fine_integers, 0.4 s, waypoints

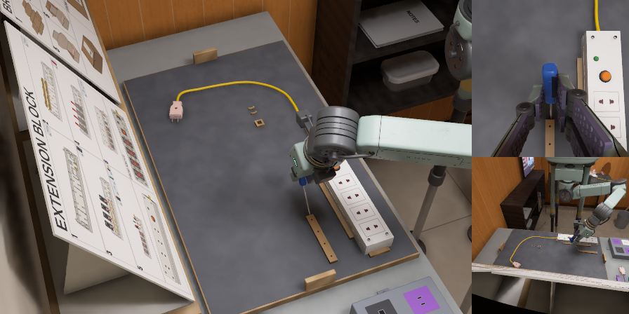R 637 102 107, 3 -43 -90, -100 -6 0, 15. Base. Camera 972 861 1124, -17 -63 -76, -96 28 -2
63661,10208,10695,20435,-19181,4584,1524,0,0,0

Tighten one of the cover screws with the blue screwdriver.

63490,14118,12064,22822,-21360,216,1221,8,-1,0
